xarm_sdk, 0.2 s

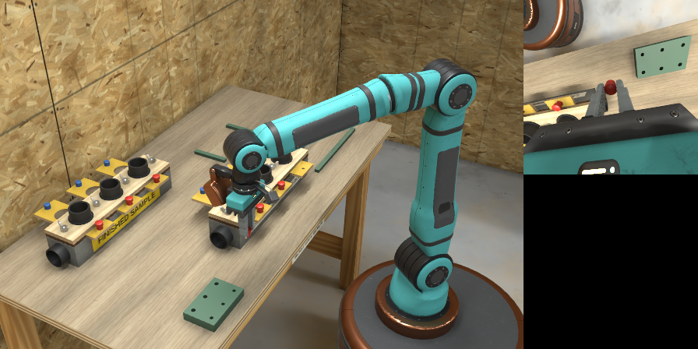R 447 423 152, -1 1 -100, 7 100 1, 21. Base. Camera -120 1549 1157, 35 -75 -56, -91 -42 -1
arm.set_servo_cartesian([447.3, 423.5, 152.0, 179.5, -0.5, 175.8])
arm.set_gripper_position(159)
base.move(0.0, 0.0, 0.0)

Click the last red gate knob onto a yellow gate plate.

arm.set_servo_cartesian([448.9, 354.0, 152.1, 179.8, -0.3, 175.8])
arm.set_gripper_position(0)
